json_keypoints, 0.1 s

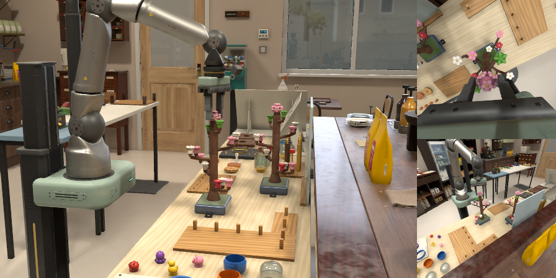R 456 34 307, 0 -1 -100, -41 -91 1, 46. Camera 740 -1423 526, -20 96 -19, 98 20 0
{"arm": {"points": [455.5, 35.2, 426.8, 468.9, 64.2, 306.6, 442.1, 4.3, 307.1]}}

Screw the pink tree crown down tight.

{"arm": {"points": [455.4, 34.8, 426.8, 467.6, 64.1, 306.6, 443.3, 3.7, 307.1]}}
